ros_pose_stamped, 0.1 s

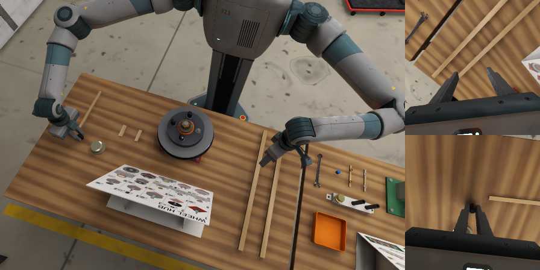R 613 -569 26, 0 0 -100, -100 4 0, 18. L 506 269 179, 0 0 -100, 80 -60 0, 80. Base. Camera 868 35 1044, -39 -6 -92, -28 96 6
right_pose: {position: {x: 0.6131, y: -0.5689, z: 0.0264}, orientation: {x: 0.692, y: -0.721, z: 0.000, w: 0.000}}
right_gripper: {position: 0.0182}
left_pose: {position: {x: 0.5059, y: 0.2687, z: 0.1790}, orientation: {x: -0.894, y: -0.449, z: 0.000, w: 0.001}}
left_gripper: {position: 0.0797}
base: {forward: 0.0000, left: 0.0000, turn_left: 0.000}

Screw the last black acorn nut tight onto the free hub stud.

right_pose: {position: {x: 0.6107, y: -0.5616, z: 0.0479}, orientation: {x: 0.700, y: -0.714, z: -0.001, w: 0.001}}
right_gripper: {position: 0.0002}
base: {forward: 0.0001, left: -0.0002, turn_left: -0.001}
